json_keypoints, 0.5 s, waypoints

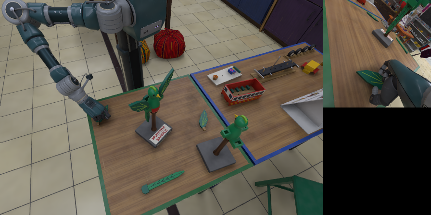R 191 -396 2, -1 0 -100, 93 36 -1, 22, tips 16 21 106, 17 72 107, 6 44 68, -10 40 60, -21 40 54. Base. Camera 730 -495 748, -41 40 -81, 67 74 3
{"arm": {"points": [191.4, -396.3, 121.7, 171.0, -403.7, 1.9, 210.1, -388.7, 1.6], "thumb": [16.4, 21.0, 106.3], "index": [16.7, 71.9, 107.4], "middle": [6.1, 43.7, 67.5], "ring": [-9.7, 39.8, 59.6], "little": [-21.1, 39.6, 53.9]}, "base": [0.0, 0.0, 0.000]}

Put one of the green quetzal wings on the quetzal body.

{"arm": {"points": [191.4, -396.3, 141.7, 177.9, -401.0, 21.8, 203.2, -391.3, 21.7], "thumb": [16.8, 28.4, 104.2], "index": [17.7, 64.1, 104.6], "middle": [6.1, 44.2, 63.5], "ring": [-9.7, 41.2, 56.9], "little": [-21.2, 40.7, 51.7]}}
